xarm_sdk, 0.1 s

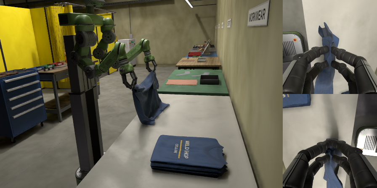R 431 -295 1113, 27 -1 -96, -96 -1 -27, 0, tips 18 -3 147, 18 6 148, -18 10 146, -18 -6 147. L 442 279 1108, 27 -1 -96, 96 -4 27, 1, tips 17 8 146, 18 -9 145, -18 -8 147, -18 10 146. Base. Camera 871 -1580 1448, -27 92 -28, 96 27 -5
right.set_servo_cartesian([430.5, -295.1, 1112.9, -164.3, -0.6, -89.6])
right.set_gripper_position(0)
right.move_thumb(18.4, -3.2, 147.4)
right.move_index(18.4, 6.0, 148.3)
right.move_middle(-18.4, 10.3, 145.9)
right.move_ring(-18.4, -5.9, 146.9)
left.set_servo_cartesian([442.0, 278.9, 1108.5, 164.5, -0.1, 87.4])
left.set_gripper_position(5)
left.move_thumb(17.1, 7.9, 146.1)
left.move_index(18.4, -8.9, 145.5)
left.move_middle(-18.4, -7.7, 147.0)
left.move_ring(-18.4, 9.6, 146.3)
base.move(0.0, 0.0, 0.0)

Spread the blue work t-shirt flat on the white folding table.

right.set_servo_cartesian([429.0, -297.2, 1112.2, -164.2, -0.2, -90.5])
right.move_thumb(18.4, 23.5, 130.2)
right.move_index(18.4, -32.0, 121.5)
right.move_middle(-18.4, -23.4, 125.4)
right.move_ring(-18.4, 29.2, 122.6)
left.set_servo_cartesian([438.0, 287.8, 1109.9, 164.0, -0.1, 88.9])
left.set_gripper_position(0)
left.move_thumb(18.2, -15.9, 131.9)
left.move_index(18.4, 24.3, 125.0)
left.move_middle(-18.4, 26.8, 123.4)
left.move_ring(-18.4, -25.6, 124.0)
base.move(0.1, -0.2, 0.0)
